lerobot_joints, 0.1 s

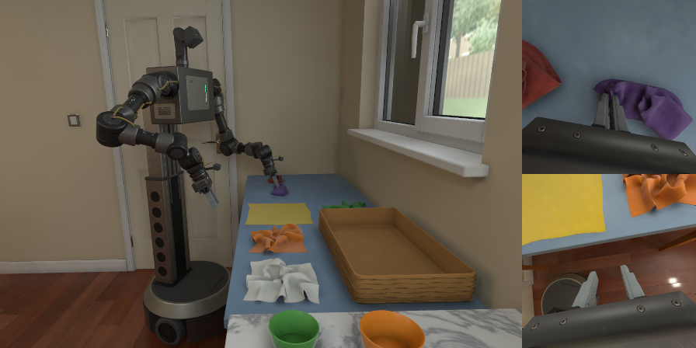R joints 7 66 -37 114 -43 -33 79, 407 -396 898, 40 16 -90, 39 -92 0, 42. L joints 6 16 -20 96 -25 -76 75, 485 229 819, 36 5 -93, 44 -89 12, 5. Torso joints 897. Base. Camera 999 -1504 1299, -33 92 -22, 94 33 -2
{"right_j1.pos": 7.4, "right_j2.pos": 65.6, "right_j3.pos": -37.2, "right_j4.pos": 114.0, "right_j5.pos": -42.7, "right_j6.pos": -32.8, "right_j7.pos": 78.8, "right_grip.pos": 38, "left_j1.pos": 5.5, "left_j2.pos": 15.5, "left_j3.pos": -20.3, "left_j4.pos": 96.5, "left_j5.pos": -24.6, "left_j6.pos": -76.1, "left_j7.pos": 74.7, "left_grip.pos": 5, "t1.pos": 896.7, "forward.pos": 0.0, "left.pos": 0.0, "turn_left.pos": 0.0}

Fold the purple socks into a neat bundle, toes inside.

{"right_j1.pos": 7.4, "right_j2.pos": 65.6, "right_j3.pos": -37.2, "right_j4.pos": 114.0, "right_j5.pos": -42.6, "right_j6.pos": -32.7, "right_j7.pos": 78.8, "right_grip.pos": 38, "left_j1.pos": 6.7, "left_j2.pos": 14.4, "left_j3.pos": -20.4, "left_j4.pos": 97.0, "left_j5.pos": -25.6, "left_j6.pos": -80.8, "left_j7.pos": 73.9, "left_grip.pos": 3, "t1.pos": 896.6, "forward.pos": 0.0, "left.pos": 0.0, "turn_left.pos": 0.0}
